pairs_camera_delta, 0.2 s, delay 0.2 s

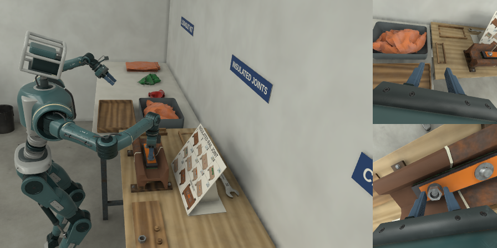R -184 160 1615, -9 89 45, -5 -45 89, 41. L -475 -274 2012, 68 66 31, -1 44 -90, 50. Base. Camera 1018, 9 -89 -45

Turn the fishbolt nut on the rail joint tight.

R: position x=+0 y=+1 z=+0 rotation rx=+2.2 ry=-22.0 rz=-11.0 | L: position x=+0 y=+0 z=+0 | base forward=+0 left=+0 turn_left=+0.0
